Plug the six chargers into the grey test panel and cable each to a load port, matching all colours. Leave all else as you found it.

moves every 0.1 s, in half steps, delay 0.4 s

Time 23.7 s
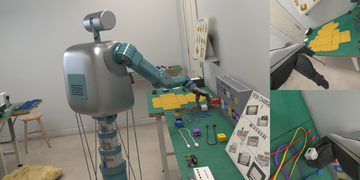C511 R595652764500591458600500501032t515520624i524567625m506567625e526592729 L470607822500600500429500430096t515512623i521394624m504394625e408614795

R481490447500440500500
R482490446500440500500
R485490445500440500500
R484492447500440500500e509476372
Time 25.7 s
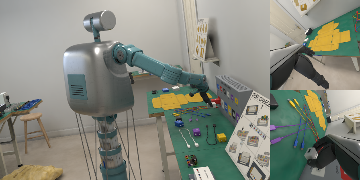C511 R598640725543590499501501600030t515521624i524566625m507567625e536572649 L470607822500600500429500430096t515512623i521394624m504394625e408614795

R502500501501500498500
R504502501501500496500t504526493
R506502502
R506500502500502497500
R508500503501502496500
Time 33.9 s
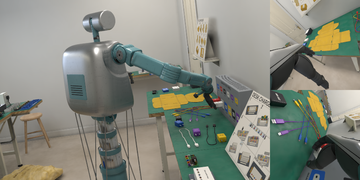C511 R600641717540592500497501600047t515516625i524577625m511579624e536570648 L469607822500600500429500430096t515512623i521394624m504394625e408614795

R484504501m497496499
R492504501m502502500
Rm504504500
Rm505504500
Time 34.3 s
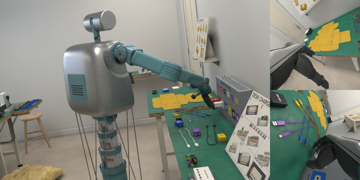C511 R597641717542591500499501600045t515516625i524577625m502575626e536568645 L470607822500600500429500430096t515512623i521394624m504394625e408614795

hold
Re494508498
Re487522498
Re480534498
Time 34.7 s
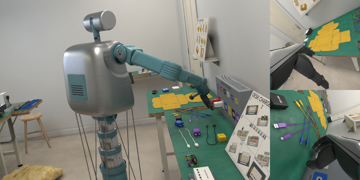C511 R596642717542591499501500600046t515516625i524577625m504576626e536567645 L470607822500600500429500430096t515512623i521394624m504394625e408614795

Re476540500
R491492499t500495500i500505500m500505500e479526495
R475474497t500493500i500507500m500507500e485490480
R463462484500508503500e482466463
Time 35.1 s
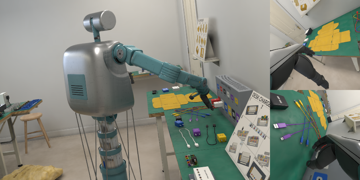C511 R596642717542591499501500600046t515516625i524577625m506577625e534569644 L470607822500600500429500430096t515512623i521394624m504394625e408614795

R461460458504524508500e457480453
R468472431506540512500
R487488410507552515500
R501500401507556515500
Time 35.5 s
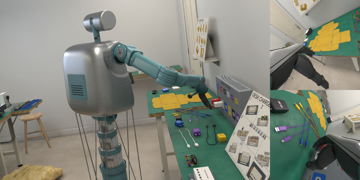C511 R592639717542591499501500600056t515512625i524583625m506582625e530573643 L470607822500600500429500430096t515512623i521394624m504394625e408614795

R507504397507558515500
R505504396507558515500
R503504395505558513500
R503506392502558511500
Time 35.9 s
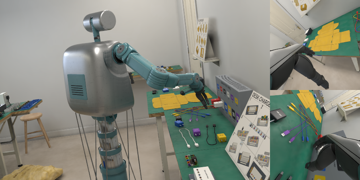C511 R587634701532594492531497595060t515510625i524584625m506584625e518572633 L469607822500600500429500430096t515512623i521394624m504394625e408614795

R503506387495558507500
R504506383492558501500
R504508380485558497500
R502508379480556493500
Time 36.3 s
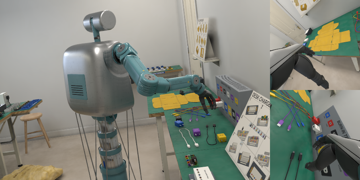C511 R587635679518597486568498573060t515510625i524584625m506584625e505577629 L469607822500600500429500430096t515512623i521394624m504394625e408614795

R504506380479556492500
R503514387480552493500
R504530405482544495500
R502544431486532495500
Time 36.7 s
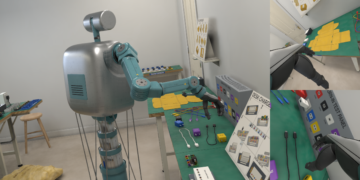C511 R587636653509596474592502539060t515510625i524584625m506584625e495581630 L469607822500600500429500430096t515512623i521394624m504394625e408614795

R503552465492516497500
R502544490496504499500
R502522501
hold
